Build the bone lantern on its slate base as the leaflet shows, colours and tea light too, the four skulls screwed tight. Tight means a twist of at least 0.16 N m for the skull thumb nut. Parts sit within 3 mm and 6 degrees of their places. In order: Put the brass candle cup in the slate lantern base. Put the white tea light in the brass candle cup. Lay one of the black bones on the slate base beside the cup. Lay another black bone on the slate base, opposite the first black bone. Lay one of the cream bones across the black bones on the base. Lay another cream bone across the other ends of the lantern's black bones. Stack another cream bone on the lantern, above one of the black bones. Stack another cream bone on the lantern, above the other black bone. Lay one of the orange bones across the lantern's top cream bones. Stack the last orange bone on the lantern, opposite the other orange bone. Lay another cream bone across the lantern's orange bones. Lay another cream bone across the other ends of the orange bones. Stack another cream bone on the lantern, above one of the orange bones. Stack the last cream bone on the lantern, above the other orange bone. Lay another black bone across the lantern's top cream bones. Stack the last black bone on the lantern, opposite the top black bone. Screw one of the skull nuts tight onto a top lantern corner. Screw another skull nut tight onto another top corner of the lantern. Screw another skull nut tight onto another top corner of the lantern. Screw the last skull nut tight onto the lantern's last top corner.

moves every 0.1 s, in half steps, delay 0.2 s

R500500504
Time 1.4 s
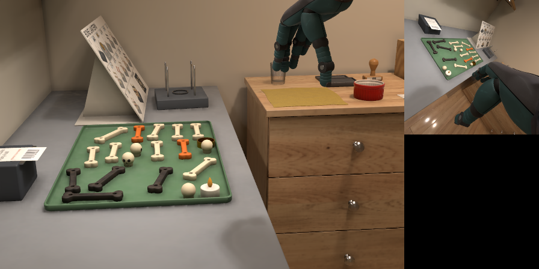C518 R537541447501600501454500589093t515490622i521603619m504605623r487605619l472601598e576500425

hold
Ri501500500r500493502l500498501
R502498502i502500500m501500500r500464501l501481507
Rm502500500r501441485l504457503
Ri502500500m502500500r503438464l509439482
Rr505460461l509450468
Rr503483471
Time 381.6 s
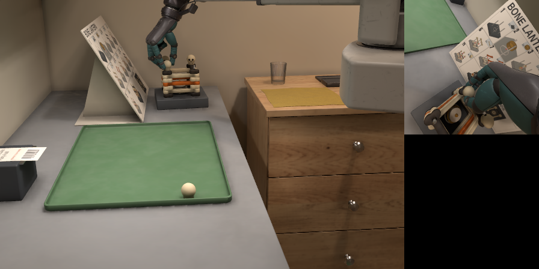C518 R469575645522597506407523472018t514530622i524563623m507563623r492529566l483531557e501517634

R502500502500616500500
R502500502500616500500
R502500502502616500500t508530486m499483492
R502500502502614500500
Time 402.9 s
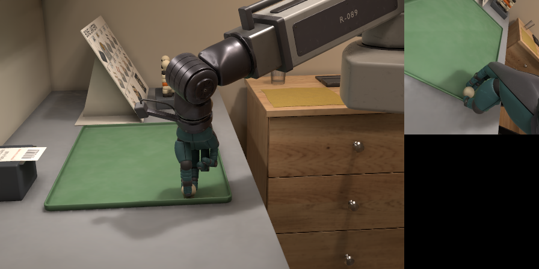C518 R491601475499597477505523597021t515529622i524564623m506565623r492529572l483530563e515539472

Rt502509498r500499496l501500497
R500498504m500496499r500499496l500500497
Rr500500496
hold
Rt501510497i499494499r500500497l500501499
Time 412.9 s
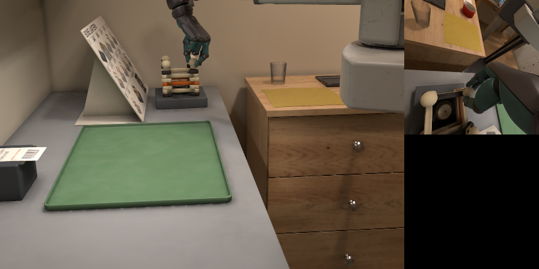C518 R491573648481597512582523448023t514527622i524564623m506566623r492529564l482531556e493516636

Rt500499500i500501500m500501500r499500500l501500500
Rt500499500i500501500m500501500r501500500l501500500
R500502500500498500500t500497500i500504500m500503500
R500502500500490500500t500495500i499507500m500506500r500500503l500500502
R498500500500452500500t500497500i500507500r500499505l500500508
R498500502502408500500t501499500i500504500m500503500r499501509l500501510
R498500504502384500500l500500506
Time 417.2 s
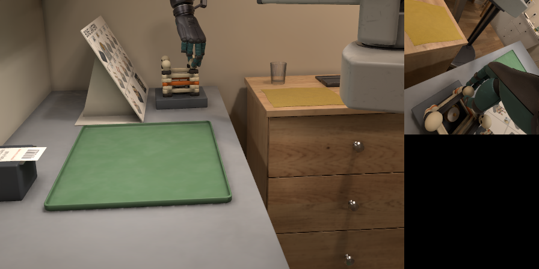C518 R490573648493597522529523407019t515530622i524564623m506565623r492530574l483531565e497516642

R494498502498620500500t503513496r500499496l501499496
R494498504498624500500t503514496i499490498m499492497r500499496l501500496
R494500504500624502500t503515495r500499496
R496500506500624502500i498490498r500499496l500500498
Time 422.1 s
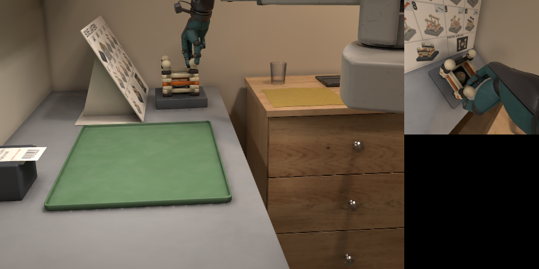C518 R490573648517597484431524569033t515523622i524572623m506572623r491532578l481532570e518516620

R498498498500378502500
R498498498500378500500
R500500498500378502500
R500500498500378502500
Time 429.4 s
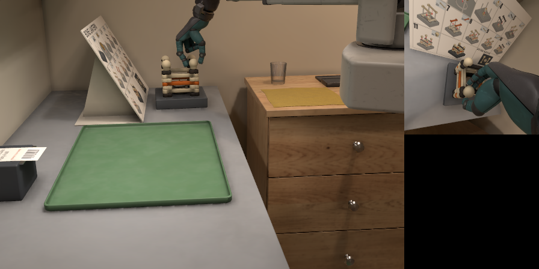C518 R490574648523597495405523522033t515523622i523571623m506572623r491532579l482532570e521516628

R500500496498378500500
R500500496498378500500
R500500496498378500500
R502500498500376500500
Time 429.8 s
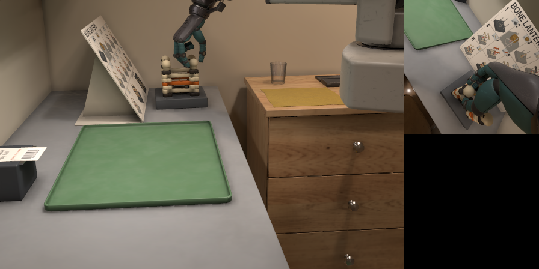C518 R490574648518597515424523440033t515523622i523571623m506572623r491532579l482532570e515516640

R502500498500378498500
R504500500500378498500
R504500500500378498500
R502500500500388498500m500498500
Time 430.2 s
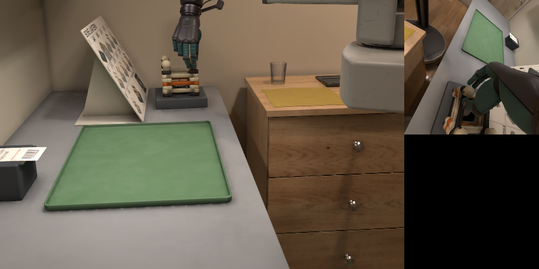C518 R490574648499597523501523403033t515523622i523571623m506572623r491532579l482532570e502516644

R500500500500428496500t500504501i500497501m500495500
R500500500500474496500m500495500
R500500500500496498500t500504500i500496500m500495500
Rt500505500i500494500m500495500
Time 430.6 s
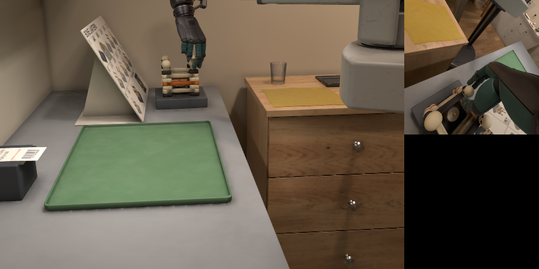C518 R490574648488597519551523417028t515526622i523570624m506568623r491532579l482532570e496516641

Rt500505500i500491499m500495500
Rm500499500
Rt500503499i500497500m500497499
R498500502500502500500t501510496i499496499m500495497r500499497l500500499
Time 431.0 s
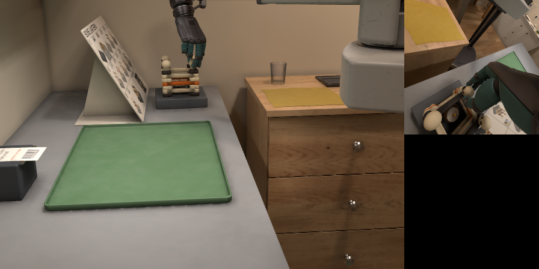C518 R490574648488597519551523417021t515528623i524565623m506565624r491532579l482532570e495516641

Rt501514495i499493499m500492497r500499496l501499496
R498500502500508500500t501511496i499493498m500494497l502499496
R498500500500548500500r500499496l502500496
R496500500500592500500m500493498r500499496l502500496
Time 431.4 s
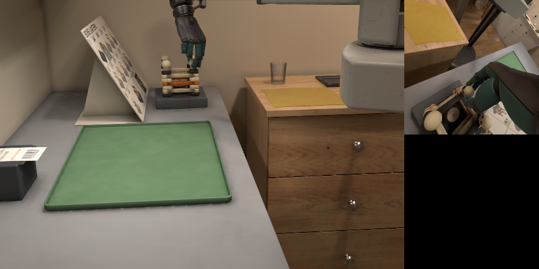C518 R490574648489597520548523415020t515530622i524565623m506565623r491531576l483531567e496517641

R494498502498616500500t502512496r500499496l501499496
R494498502498622502500t502514495i498492498m500492497r500499496l501499496
R496498504498624502500t502515495r500499496l500499496
R496498504498624502500i498491498r500499496
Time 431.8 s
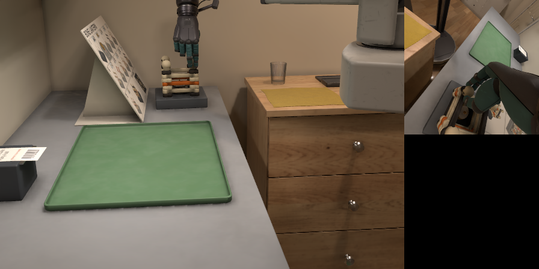C518 R490574648508597521466523409020t515530621i524565623m506564623r492529571l484530561e505517645

R496498504500622502500r500499496l500500498
R498498504500622500500t503514496r500499496
R498498506500624500500
R500498506500624502500r500500496l500501499
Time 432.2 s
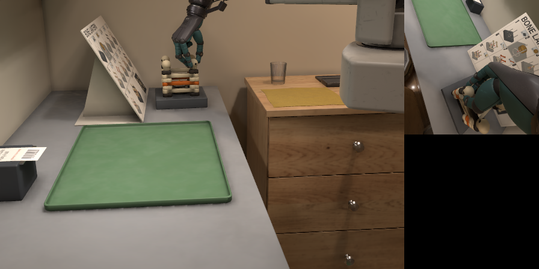C518 R490574648521597509412523459019t515530622i524565623m506564623r492528568l484530558e517517639

R500498504502622502500
R502498504500622500500
R502500504500622500500
R502500502502622500500
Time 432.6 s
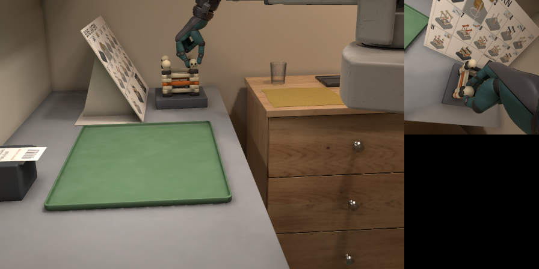C518 R490574649519597486418524553019t516530622i524565623m506564623r492528565l483531557e521517626

R502498502502624500500t502514495r500501497
R504500500500624500500
R504500500500624498500
R502500500500622496500
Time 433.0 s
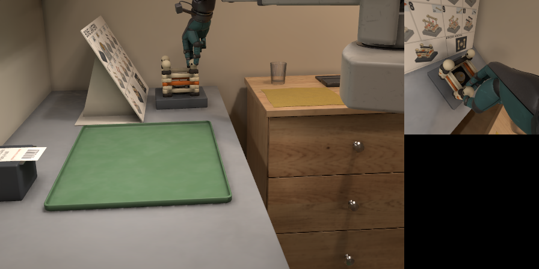C518 R490574649503597477480524595019t515530622i524565623m506564623r492529564l483531556e515517617

R502500498500622498500
R502500498500622498500
R502500496498624498500
R500500496498624498500
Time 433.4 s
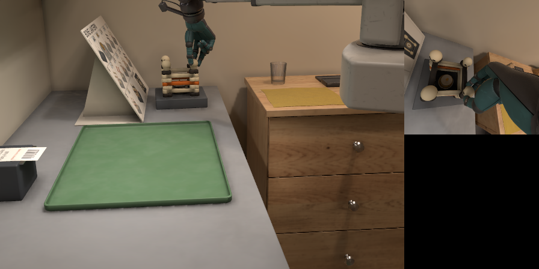C518 R490574648482597484569523568019t515530622i524565623m506564623r492529564l483531556e502517617

R500500496498624498500
R498500496496622498500
R498500496496622498500
R496498498496616498500
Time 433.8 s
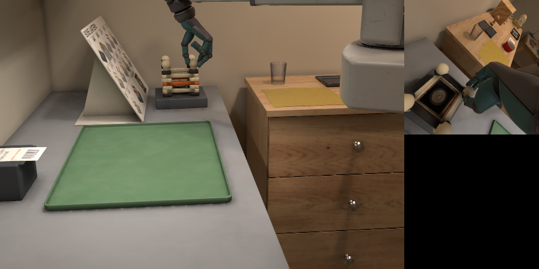C518 R490574648477597504596524488019t515530622i524565623m506564623r492529564l483531556e493517627

R498498500496574498500
R498498500498528500500
Rt504514496
hold
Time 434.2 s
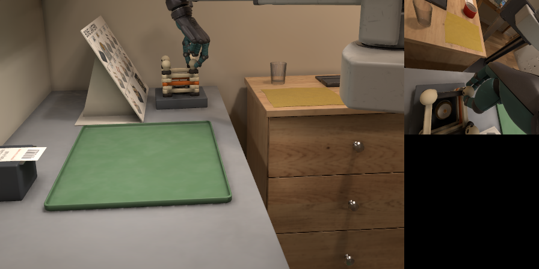C518 R490574648481597513582523448019t515530622i524565623m506564623r492529564l483531556e492517635

Rt503511496i499493498m500494498r500500499
R500500502t500504499i500498500m500498500l500500501
R500500502500498500500t499500500i500501500m500501500r499500500l499500500
Rt499499500r499500500l501500500
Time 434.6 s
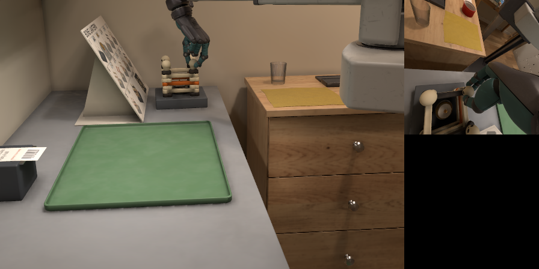C518 R490574648481597512582523448021t515529622i524566623m506565623r492529564l483531556e492517635

R500500502500490500500t500499500m500501500r500500499l501500500
R500500502500454500500t500499500i500501500r501500500l501500500
R500500504500412500500t500497500i500503500m500503500
R500500504502390500500t500495500i500508500m500506499r500500503l500500502
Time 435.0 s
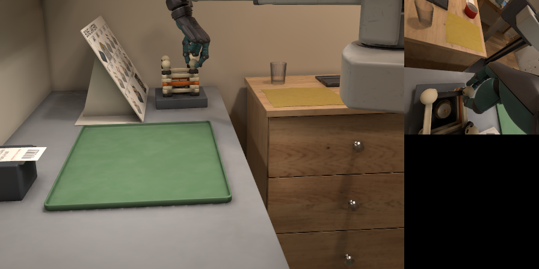C518 R490574648479597509589523460024t515528622i524567623m506567623r492529564l483531556e492517634

R500500504502386500500i500508500m500506499l500500508
R500500504502386500500t500498500i500503500m500503500r499501509l500499509
R498502504502384500500i500499499l500501509
R496502504504384500500r499501504l500501504
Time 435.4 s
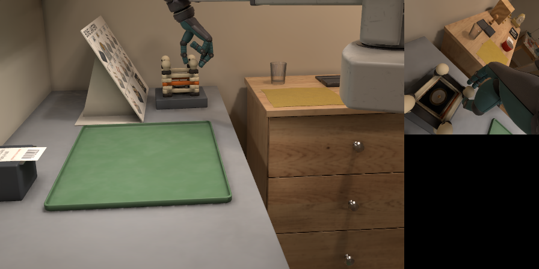C518 R490574648479597490590523538035t515523622i524574624m506572622r492529569l483530562e496516623

R496500504504384502500r499501503l500501502
R496498502502386502500r500501503l500501502
R496500502502386502500r500501503
R496500500502384502500r500501503l500501502
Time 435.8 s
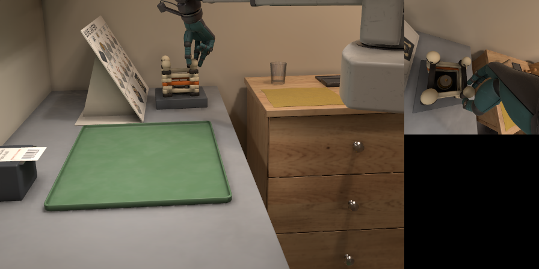C518 R490574649495597477521524595033t515524622i524572623m506572623r491531576l482532567e506517616

R496500500502384502500l500501504
R496500500502384502500
R496500500502386502500
R496498498502386504500l500500501
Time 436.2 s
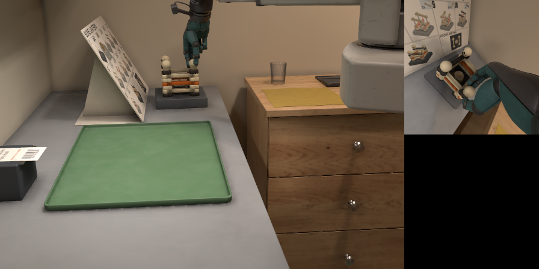C518 R490574648514597481443524578033t515524622i524572623m506572623r491532579l482532570e517517619

R496498498500384504500
R496500498500386502500
R496500498500384500500
R498500498500384500500
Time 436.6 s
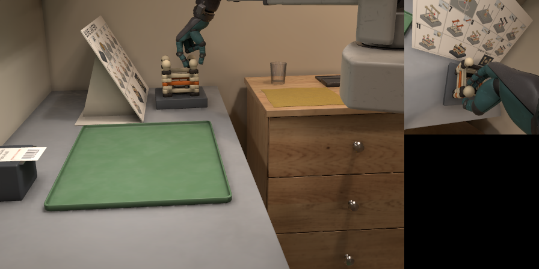C518 R490574648522597496405523520033t515524622i524572623m506572623r491532579l482532570e521517629

R500500496498384500500
R500500496498384500500
R500500498498384500500
R502500498498384500500
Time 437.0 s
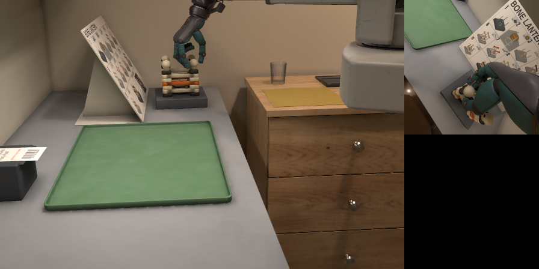C518 R490574648518597515422523441033t515524622i524572623m506572623r491532579l482532570e515517640

R502500498498384498500
R502500498500386498500
R502500500500392498500t500502500m500498500
R500500498500430498500t500505500i500497500m500495500
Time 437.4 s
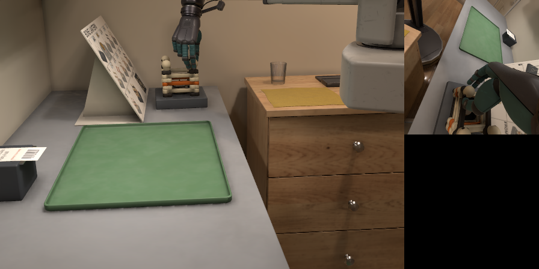C518 R490574648501597523492523403033t515524622i524572623m506572623r491532579l482532570e504517645

Rm500495500
Rt500505500i500497500m500495500
Rt500501500i500497500m500495500
Rt500499500i500497500m500495500
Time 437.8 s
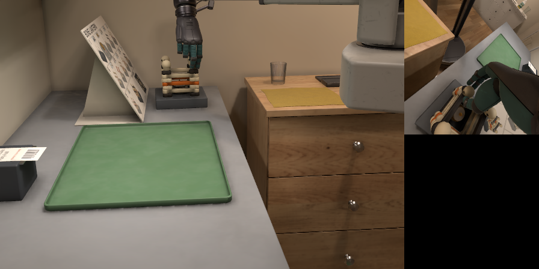C518 R490574648495597522522523405025t515528622i524569623m506567623r491532579l482532570e499517643

Rm500499500
Ri500497500
R500500502500502500500i500497500
Ri500497500
R498500502500508500500t501506499i499499500m500496499
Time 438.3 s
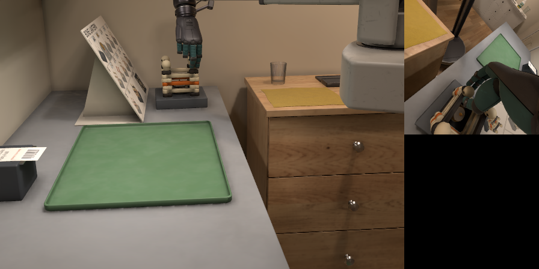C518 R490574648495597522521523405024t515526622i524566623m506566623r491532579l482532570e499517643

R496500502500548500500t502518494i498493498m500490496r500499496l501500498
R496500502498592500500t503528488i498487496m499484493l501499496
R496500502498614500500t503529487i498484495m499483492r500499496l502499496
R496500502498618500500m499483492r500499496l502499496
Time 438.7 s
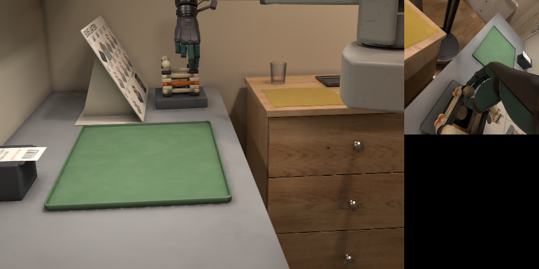C518 R490574648503597523489523403019t515530621i524565623m506564623r491531577l482532568e503517645

R496498502500620502500r500499496l502500496
R496498504500620502500i497485496r500499496l501499496
R496500504500622502500r500499496l501499496
R498500504500620502500r500499496l500499496
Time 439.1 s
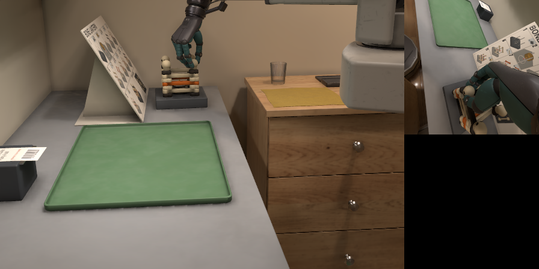C518 R490574648520597512419523446018t515531621i525564622m507564623r492530573l484531563e515517640

R498500504500618502500
R500500504500620500500t504528487r500499496l500500498
R500500504500620500500r500499496l500501498
R500500504500620500500
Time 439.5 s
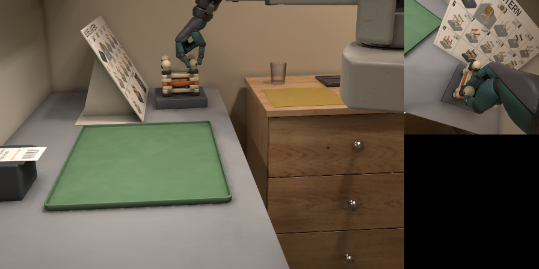C518 R490574648522597492407523529018t515531621i525564623m507564623r492529569l483530559e521517628

R502500504500618500500t505528487r500500496
R502500502500618500500
R502500502502618498500
R504500502500618496500
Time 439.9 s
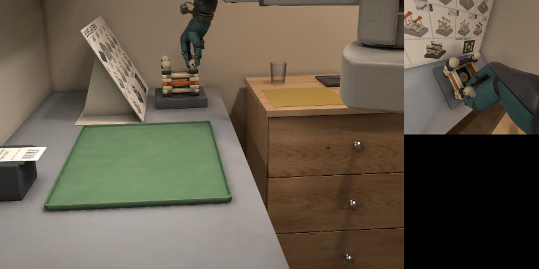C518 R490574649505597477472523593018t514530621i524564623m507564623r492528565l483531557e517517618

R502500500500598498500
R502500500500574498500
R502500500500562496500
R502500500498562496500
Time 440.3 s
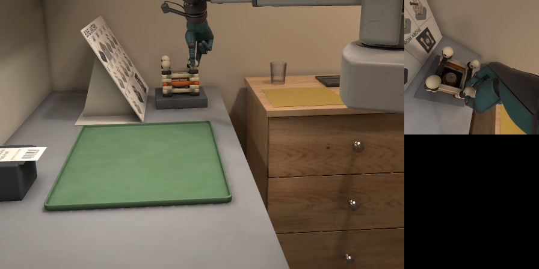C518 R490574649490597479535523591018t512530621i525563623m507564623r492528565l483531557e507517615

R502500498498562498500t509529487r500501497
R504500498498560500500
R502500498498560500500
R502500498498562498500t512529487m498482492
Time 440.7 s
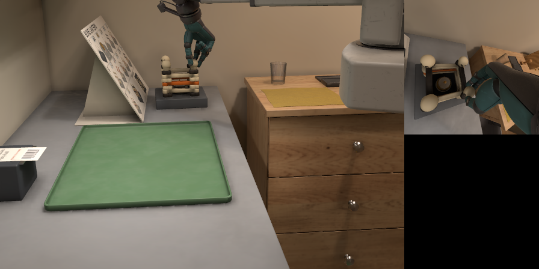C518 R490574649483597484567523570018t511531621i525563623m507565623r492529564l483531557e501517618

R502500498498562498500
R502500498500558498500
R502500498500536498500t515528487
R500498500498514500500t517529487i496486495m500484493
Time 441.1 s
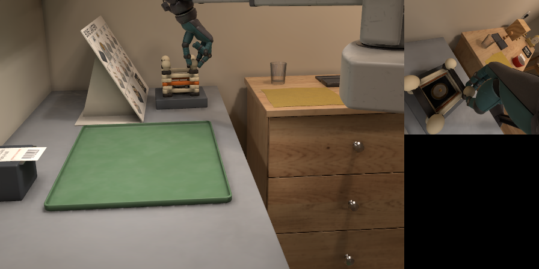C518 R490574648479597493592522532016t508532621i525563622m505563623r492529564l483531557e495517622

hold
hold
Rt513522491i497488496m500488495r500500499
Rt504508498i499495499m500496499l501500500
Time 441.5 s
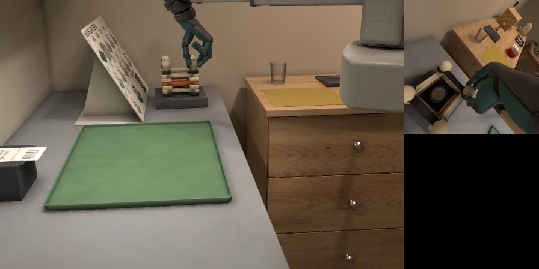C518 R490574648478597493593523530016t510532621i525564622m506562622r492529564l483531557e495517623

Rt499500500i501499500m500501500r499500500l500500499
Rt499499500i501500500m499501500r499500500l500500501
R498500502m499501500r499500500l500500501
Rt501499500i500501500m500501500r501500500l500500501
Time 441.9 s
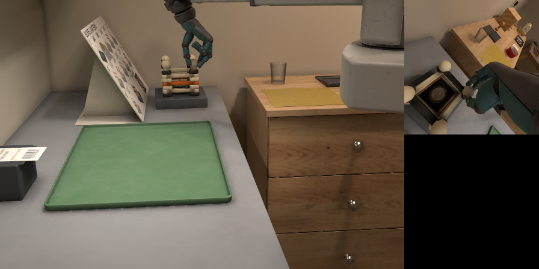C518 R490574648478597493593523529020t507530621i526565623m505565623r492529564l483531557e495517623

Rt501497500i500503500m500503500
Rt503492500i500508500m500508500r500500503l500500502
Rt505490500i499510500m500510499r499501507l500500508
Rt505494501i498507501m501506500r499501506l500500506
Rt504498501i498503500l500501508
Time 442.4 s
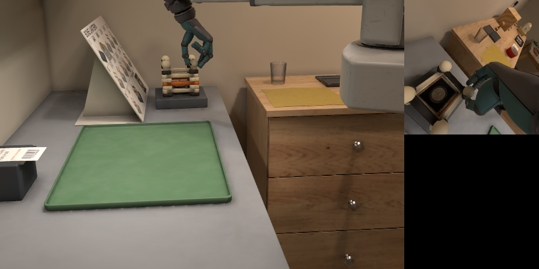C518 R490574648478597493593523529033t510523621i526572623m505572623r492529567l482531559e495517623

Ri499499500r500501503
Rr500501503l500502504
R498500500500498500500t501500500r500501503l500501502
R498500502500496500500t501503500i500499500m500498500r499501505l500501505
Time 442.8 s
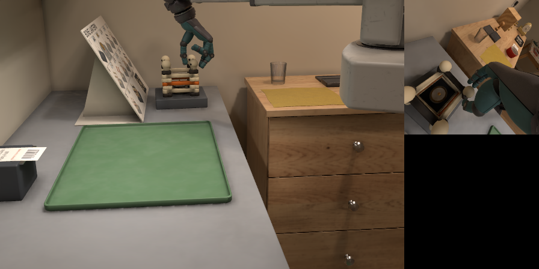C518 R490574648478597493593523529038t514521622i524574623m506574623r492531573l482532566e495517623

Rt501505500i500496500m500495500
R500500500i500495500m500495500
Rt500505500i500495500m500495500
Rt500504500i500495500m500495500
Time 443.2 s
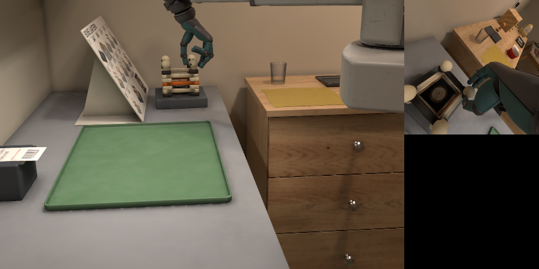C518 R490574648478597493592523531029t515525622i524570623m506569623r491532579l482532571e495517623

Rt500504500i500495500m500495500r500500499
R500500502500502500500t500504500i500495500m500495500
Rt500500499i500495500m500499500
Rt501511497i499495499m500494498r500499498l501500499
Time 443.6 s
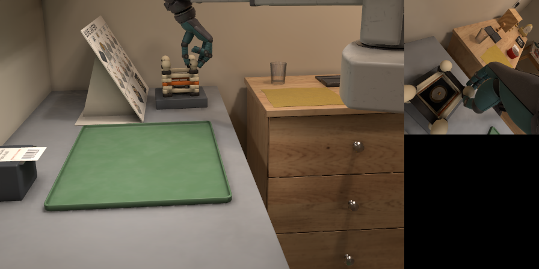C518 R490574648478597493592523530022t515528622i524566623m506565623r491532578l482532571e495517623

R498502500t503523491i498490497m499489495r500499496l501499496
Rt504532486i497486496m499484493l502499496
Ri498485495r500499496l502499496
R500500500500506500500m499484493r500499496l502500496
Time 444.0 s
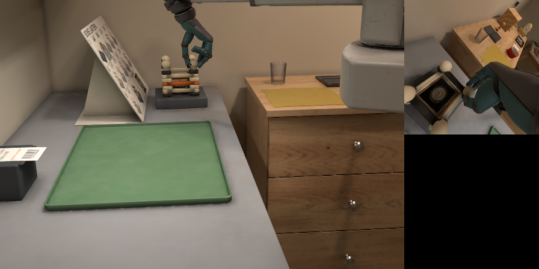C518 R490574648478597493593523530019t515530622i524564623m506564623r491531576l482532567e495517623

R500500500500526500500i498484496r500499496l501500496
R500500500500548500500r500499496l501499496
R500500498500562500500r500499496l501499496
R500500496498562498500t507530486r500499496l501500496
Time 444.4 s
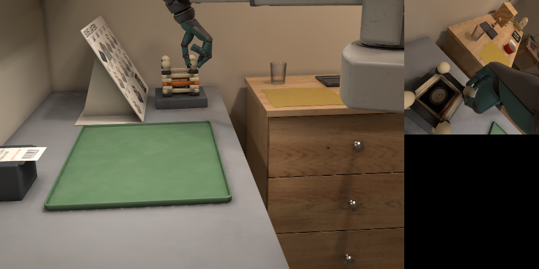C518 R490574648477597499597523508017t511531621i524563623m505563623r491530571l483531562e494517625

R500500496498540498500t510530487r500499496
R500500498498516500500t513530487i497487496r500499496l500500498
Rr500500496l500500498
hold
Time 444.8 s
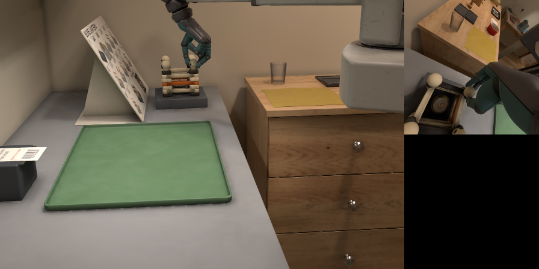C518 R490574649478597504596523484017t508531621i525562623m505564623r492528567l484531558e492517630

Rt511523491i497490497m500488495r500500498
Rt504508498i499497499m500496498r500500501l500500501
Rt500499500i500501500m500501500
hold
R498500498t500499500m500501500
Ri500501500m500501500
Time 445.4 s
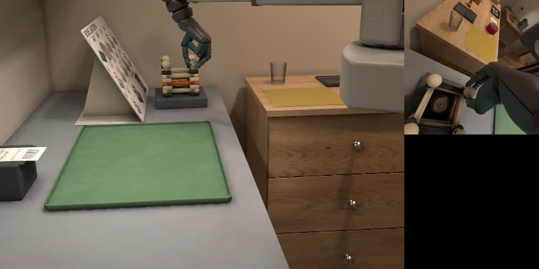C518 R490574648478597504596523484020t508529621i525564623m505565623r492529567l483531557e492517630

Rt500498500i500502500m500503500
Rt503493500i499507500m500506500r500500503l500500502
Rt505491500i500511500m501509500r500501507l499501505
Rt506494501i499509500m501506500l500499507
Ri499504500r500502507l500501509
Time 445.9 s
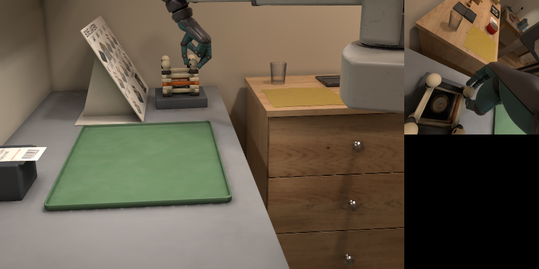C518 R490574648478597504596523484032t510523621i525570623m505571623r492529570l483531559e492517630

Ri499500500l500501508
Rt501501500l499502506
Rr500501501l500501503
Rl500501502
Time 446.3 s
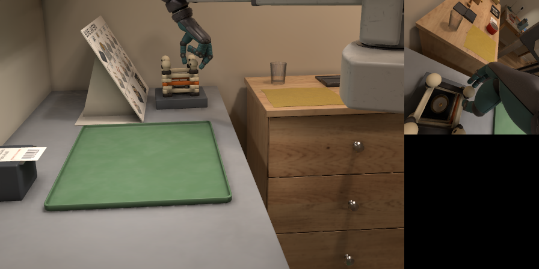C518 R490574648478597504596523484038t514521622i524574623m506574623r492531577l482532569e492517630

Rt501500500
hold
R500494500
R500472498
R504448496500498500500t500498500i500502500m500502500
R516436484500490500500t500495500i500505500m500505500
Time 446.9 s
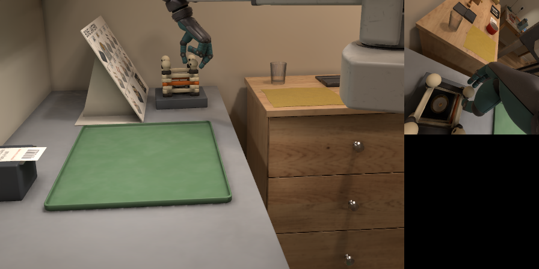C518 R490572648477597504596523484038t515521622i524574623m506574623r492531578l482532570e492515630

R531438467500480500500t500492500i500508500m500508500
R555448443500468500500t500491500i500509500m500509500
R573456425500458500500
R577462419500454498500t500496500
